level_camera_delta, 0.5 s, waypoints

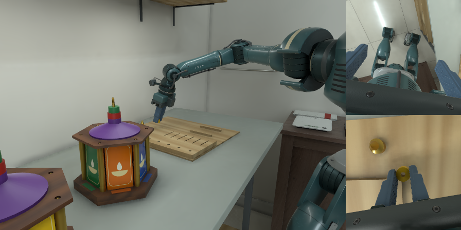R -62 294 1040, -27 95 15, 47 0 88, 21. L 236 -106 399, 0 100 0, -48 0 88, 110. Base. Camera 345, 0 26 97, 100 -1 0

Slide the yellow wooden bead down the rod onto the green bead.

R477421335500456499479 L500500500 B500500500
